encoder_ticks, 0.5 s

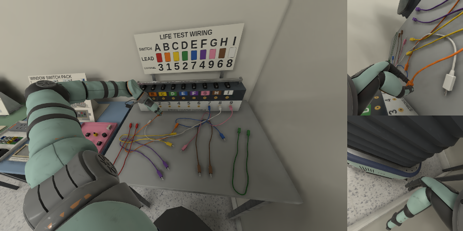R joints -16 13 -17 53 35 -22 -63, 57 -299 383, -21 -43 -88, 50 72 -47, 81, tips 13 -10 103, 18 89 104, 3 90 105. L joints 17 104 -33 92 -44 62 39, 427 473 907, 40 1 -92, -3 100 0, 2, tips 13 -28 104, 13 -48 106, 5 -38 53. Torso joints 219. Base. Head 41 37. Camera 138 59 1347, 51 52 -68, 65 -76 -10
1871,2201,1858,2649,2450,1797,1335,81,13,-10,103,18,89,104,3,90,105,2238,3231,1674,3095,1551,2752,2496,2,13,-28,104,13,-48,106,5,-38,53,219,0,0,2048,2512,2465

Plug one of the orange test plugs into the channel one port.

1871,2201,1858,2649,2450,1797,1335,81,13,-10,103,18,89,104,3,90,105,2140,3361,1621,3138,1878,2539,2495,0,14,-37,102,14,-39,103,5,-38,53,219,0,0,2048,2512,2466
